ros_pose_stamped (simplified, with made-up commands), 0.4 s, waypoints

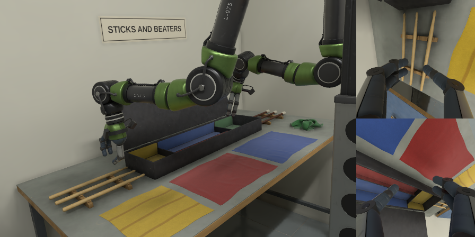R 469 -177 1002, 8 34 -94, -69 69 19, 70, tips 0 -44 145, 12 43 146, -12 43 146. L 568 373 953, 49 -2 -87, -87 -1 -49, 30, tips 0 24 146, 12 -23 146, -12 -23 146. Base. Camera -289 822 1295, 72 -65 -24, -68 -73 -8
right_pose: {position: {x: 0.4688, y: -0.1770, z: 1.0022}, orientation: {x: -0.363, y: 0.915, z: 0.145, w: 0.099}}
right_gripper: {position: 0.0698}
right_thumb: {thumb_x: 0.0000, thumb_y: -0.0442, thumb_z: 0.1452}
right_index: {index_x: 0.0115, index_y: 0.0427, index_z: 0.1464}
right_middle: {middle_x: -0.0115, middle_y: 0.0427, middle_z: 0.1464}
left_pose: {position: {x: 0.5676, y: 0.3730, z: 0.9528}, orientation: {x: -0.687, y: 0.680, z: -0.188, w: 0.172}}
left_gripper: {position: 0.0297}
left_thumb: {thumb_x: 0.0000, thumb_y: 0.0236, thumb_z: 0.1457}
left_index: {index_x: 0.0115, index_y: -0.0232, index_z: 0.1463}
left_middle: {middle_x: -0.0115, middle_y: -0.0232, middle_z: 0.1463}
base: {forward: 0.0000, left: 0.0000, turn_left: 0.000}

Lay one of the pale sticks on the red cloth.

right_pose: {position: {x: 0.3934, y: -0.2213, z: 1.0275}, orientation: {x: -0.549, y: 0.835, z: 0.022, w: 0.012}}
right_gripper: {position: 0.0703}
right_thumb: {thumb_x: 0.0000, thumb_y: -0.0444, thumb_z: 0.1452}
right_index: {index_x: 0.0115, index_y: 0.0431, index_z: 0.1464}
right_middle: {middle_x: -0.0115, middle_y: 0.0431, middle_z: 0.1464}
left_pose: {position: {x: 0.5355, y: 0.3964, z: 0.9564}, orientation: {x: -0.680, y: 0.678, z: -0.198, w: 0.196}}
left_gripper: {position: 0.0295}
left_thumb: {thumb_x: 0.0000, thumb_y: 0.0239, thumb_z: 0.1457}
left_index: {index_x: 0.0115, index_y: -0.0233, index_z: 0.1462}
left_middle: {middle_x: -0.0115, middle_y: -0.0233, middle_z: 0.1462}
base: {forward: -0.0001, left: 0.0000, turn_left: 0.000}
